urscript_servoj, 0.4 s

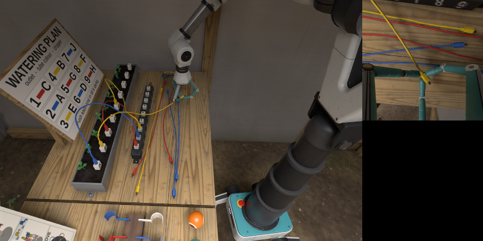R joints 71 73 -117 87 -95 45 -40, 376 -461 12, 0 0 -100, -54 -84 0, 12, tips 0 -12 166, 12 7 167, -10 5 166. Torso joints 528. Base. Camera 473 331 786, -8 -65 -76, -99 11 1
servoj([1.2418, 1.2797, -2.0393, 1.5231, -1.6652, 0.7824, -0.6914])
rq_move(237)
set_thumb([0.000, -0.012, 0.166])
set_index([0.012, 0.007, 0.167])
set_middle([-0.010, 0.005, 0.166])
set_torso([0.528])
set_base([0.000, 0.000, 0.0000])

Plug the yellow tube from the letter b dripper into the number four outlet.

servoj([1.2458, 1.2831, -2.0369, 1.5264, -1.6635, 0.7911, -0.6939])
rq_move(255)
set_thumb([0.000, -0.010, 0.165])
set_index([0.008, 0.004, 0.164])
set_middle([-0.007, 0.004, 0.164])
set_base([0.000, 0.000, -0.0001])
